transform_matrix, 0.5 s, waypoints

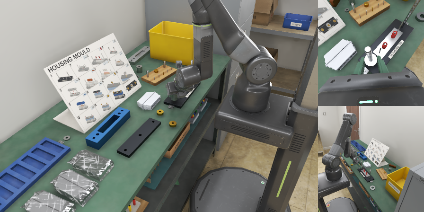R 387 46 57, 45 -46 -77, -71 -70 0, 33. Base. Camera -60 1014 761, 39 -71 -59, -88 -47 -2
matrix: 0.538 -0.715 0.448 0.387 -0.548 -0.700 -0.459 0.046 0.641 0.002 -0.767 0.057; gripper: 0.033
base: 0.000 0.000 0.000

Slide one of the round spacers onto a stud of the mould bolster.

matrix: 0.543 -0.706 0.454 0.386 -0.541 -0.708 -0.454 0.045 0.642 0.001 -0.767 0.045; gripper: 0.023
